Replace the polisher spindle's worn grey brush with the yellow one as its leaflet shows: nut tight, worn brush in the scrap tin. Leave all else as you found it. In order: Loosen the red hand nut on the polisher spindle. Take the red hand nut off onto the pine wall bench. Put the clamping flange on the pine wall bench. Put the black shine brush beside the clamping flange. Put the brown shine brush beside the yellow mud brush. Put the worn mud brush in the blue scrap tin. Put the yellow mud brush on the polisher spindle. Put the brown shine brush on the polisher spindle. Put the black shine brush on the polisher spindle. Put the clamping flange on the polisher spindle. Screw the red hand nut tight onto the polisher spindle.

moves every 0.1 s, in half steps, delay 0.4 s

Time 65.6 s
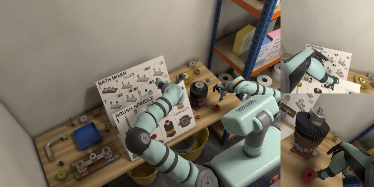C552 R584815484479597490468502595042t513502604i512576606m505537561e667803456 L509753460532568566590500456041t512497605i513424606m505464563e480711357

R467448510488494533500
R460450502488494533500
R453454495491494532500
R446470488492494526500
R440488482494496520500
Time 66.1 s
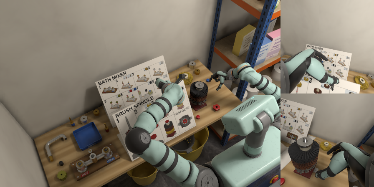C552 R578800491452585477461503592041t513502604i512576606m505536562e666804456 L509753460532568566590500456041t512497605i513424606m505464563e480710357

R449504479e457528496
R464514481
R480510487499500502500
R493502493
hold
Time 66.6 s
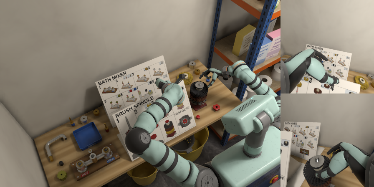C552 R563792489435569468456501590041t513502604i512576606m505536562e656808458 L509753460532568566590500456041t512497605i513424606m505464563e480710357

hold
hold
R498500496t500503500i500499500
R496502495503500499500t500505500i500497500
hold
Rt500504500i500497500
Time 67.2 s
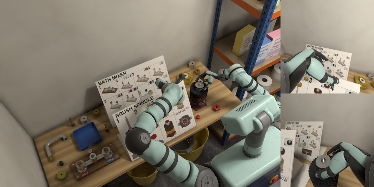C552 R559794487434568467456501590041t513502604i512576606m505536562e651811457 L509753460532568566590500456041t512497605i513424606m505464563e480710357

Rt500504500i500497500
Ri500497500
R499498497t500504500i500497500
Rt500504500i500496500
Rt500504500
Rt500504500i500496500
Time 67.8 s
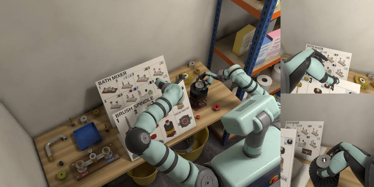C552 R559795487435569468456500590032t512509604i512571606m505536562e651812457 L509753460532568566590500456041t512497605i513424606m505464563e480710357

R499496497i501497500
Rt501510499i501489499m500500498
Rt501517497i502482497m500500497
Rt502518497i502482497
R501496498t502520496i502480496m500500497
R501488498t502520496m500500497
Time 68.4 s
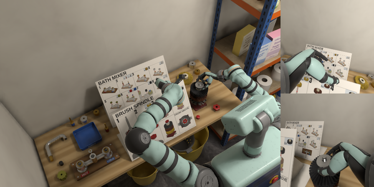C552 R558795487435569468456500590027t512512604i513569606m505536562e651812457 L509753460532568566590500456041t512497605i513424606m505464563e480710357

R501476498
R499466497m500500497
R505460496
R531462497500504500500
R560476496499508502500m500500498e546494492
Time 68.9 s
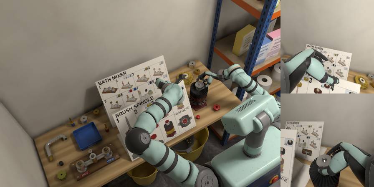C552 R558794487435569468456500590025t512514604i513567605m505536557e651811457 L509753460532568566590500456041t512497605i513424606m505464563e480710357

R578508494499512502500e560520468
R584542493500512500500e565538445
R581562494500512500500e562548431
R577570496500514500500m500501499e555552421
R573572495501514498500e545550417
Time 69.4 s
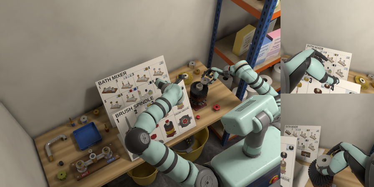C552 R569788487432568472462500592025t513514604i513567605m505537554e660808457 L509753460532568566590500456041t512497605i513424606m505464563e480711357

R571572494501514498500e539546413
R570576496498514499500e531544410
R570576496498514499500e523540407
R570576496501514498500e516536407
R565578495501512498500e508530412
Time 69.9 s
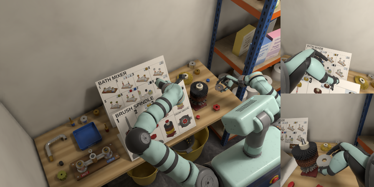C552 R588804486430568480472499596025t513514604i513567605m505537553e673819440 L509753460532568566590500456041t512497605i513424606m505464563e480710357

R552576494500510500500e499526425
R537570495500508500500e491522441
R518558498e487518462
R506540499e485512478
R501520498
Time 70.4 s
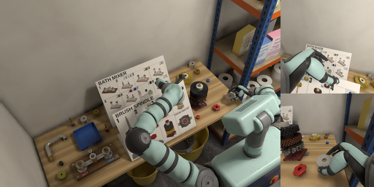C552 R607826486428568489484499599025t513514604i513567605m505537553e679829414 L509753460532568566590500456041t512497605i513424606m505464563e480710357

R499504497
hold
R499500497
Rt500515498i501485498
Rt500505500i500495500
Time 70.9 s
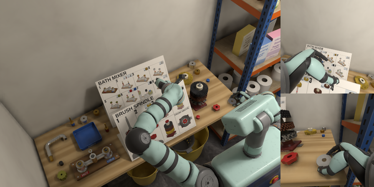C552 R610838486427568491487499599025t514514604i513567605m505537553e676833404 L509753460532568566590500456041t512497605i513424606m505464563e480710357

R499498497t500499500i500501500
Rt500499500i500501500
Rt500499500i500502500
Rt500498500i500502500
R501492498t499493500i500506500m500500501
R503480499t498490500i499509500m500499505
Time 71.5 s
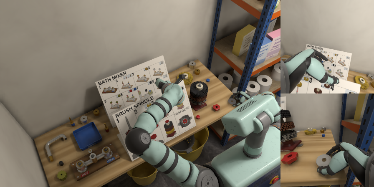C552 R610838486427568491487499599028t514512605i513568605m505537553e676833404 L509753460532568566590500456041t512497605i513424606m505464563e480711358

R500468500t498492500i499506500m500500505
R480448501500496500500t499496500i500501500m500500505
R459430504500490500500t499500500m500500505
R440424508500486500500t500501500e493478584
R428426510500484500500m500500503e479476594
R422428509500484500500m500500502e472472597
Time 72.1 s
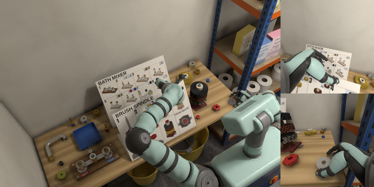C552 R610833486427568490486500599040t513504605i512576606m505537557e678831409 L509753460532568566590500456041t512497605i513424606m505464563e480711357

R422428509500484500500e466466595
R422426509500484500500e458462592
R423426507502484501500e450460587
R423430507501484503500e445458579
R422436506499484502500e439458570
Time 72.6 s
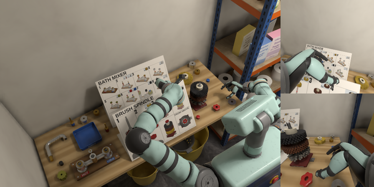C552 R594816488430568481474500597039t513504605i513575606m505537562e675825428 L509753460532568566590500456041t512497605i513424606m505464563e480711358

R423458497502486501500e437474552
R427482488502492501500e440494530
R443502481
R462512482502498501500
R480510487
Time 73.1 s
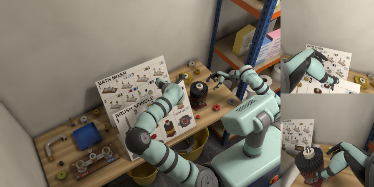C552 R573797491433568470460500592039t513504605i513575606m505537562e661814451 L509753460532568566590500456041t512497605i513424606m505464563e480710357

R494504494
R499500497
hold
hold
R498496496498500499500t500503500i500496500
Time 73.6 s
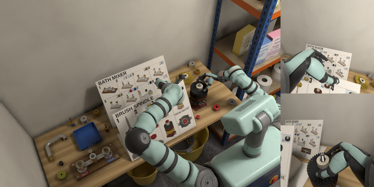C552 R559798487434569468456499590039t513504605i513575606m505537562e651815455 L509753460532568566590500456041t512497605i513424606m505464563e480710357

R496496495
Rt500503500i500496500
Rt500503500i500496500
R499498497t500503500i500496500
Rt500503500i500496500
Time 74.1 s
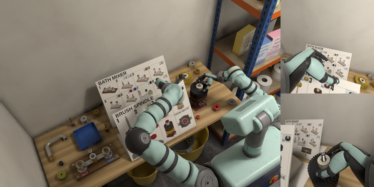C552 R559798487435568468456500590037t513505605i513573606m505537562e651814455 L509753460532568566590500456041t512497605i513424606m505464563e480710357

Rt500503500i500495500
Rt500504500i500495500
Rt500504500i500495500
R499496497t500504500i500495500
Rt500504500i500499500
Rt500504500
